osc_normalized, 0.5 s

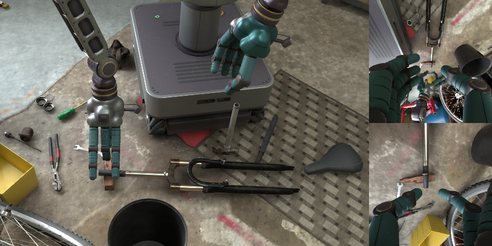R 467 -438 194, 24 -5 -97, 96 -13 24, 46, tips 0 -39 232, 37 161 210, 0 35 234, -37 164 207. L 500 -37 533, 0 -28 -96, 99 -11 3, 59, tips 0 45 232, 37 -42 235, 0 -42 235, -37 -42 235. Camera 1372 -421 1402, -62 18 -76, 20 98 7

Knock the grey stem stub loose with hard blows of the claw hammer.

[-0.007, -0.307, 0.404, -0.009, 0.146, -0.001, 0.54, 0.000, 0.000, 0.000, 0.000, 0.000, 0.000, 0.000, 0.000, 0.000, 0.000, 0.000, 0.000, 0.000, -0.002, 0.000, 0.000, 0.000, -0.001, 0.42, 0.000, 0.000, 0.000, 0.000, 0.000, 0.000, 0.000, 0.000, 0.000, 0.000, 0.000, 0.000]
